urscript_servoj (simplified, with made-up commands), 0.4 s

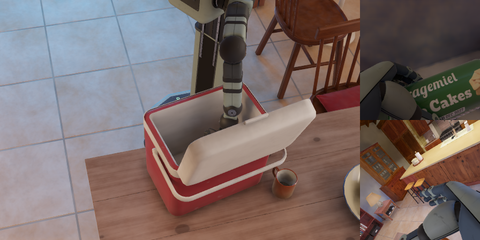R joints 154 35 94 107 63 3 67, 434 0 764, 41 91 -10, 89 -42 -16, 81, tips 13 -10 103, 18 89 104, 3 90 105, -11 90 102. L joints 106 32 -17 95 -12 25 59, 474 464 70, 47 -38 -80, -20 -93 32, 58, tips 11 5 105, 17 -65 105, 3 -67 106, -11 -66 103. Torso joints 806. Camera 1388 1081 1727, -48 -40 -78, -68 73 4
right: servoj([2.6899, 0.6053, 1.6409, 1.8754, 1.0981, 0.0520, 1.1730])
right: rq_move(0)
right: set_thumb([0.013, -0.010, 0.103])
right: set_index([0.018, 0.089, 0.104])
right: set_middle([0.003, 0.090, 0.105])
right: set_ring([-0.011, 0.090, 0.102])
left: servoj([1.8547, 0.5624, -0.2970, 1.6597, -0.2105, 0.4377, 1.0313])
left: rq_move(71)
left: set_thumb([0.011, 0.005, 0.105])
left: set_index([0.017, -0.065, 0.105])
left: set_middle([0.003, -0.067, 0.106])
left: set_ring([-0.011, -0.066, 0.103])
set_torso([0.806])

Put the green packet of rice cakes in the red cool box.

right: servoj([2.6909, 0.6069, 1.6415, 1.8770, 1.0987, 0.0513, 1.1737])
left: servoj([1.8785, 0.5524, -0.3015, 1.6795, -0.1866, 0.4290, 1.0457])
left: rq_move(63)
left: set_thumb([0.012, 0.006, 0.104])
left: set_index([0.017, -0.066, 0.105])
left: set_middle([0.003, -0.068, 0.106])
left: set_ring([-0.011, -0.068, 0.104])
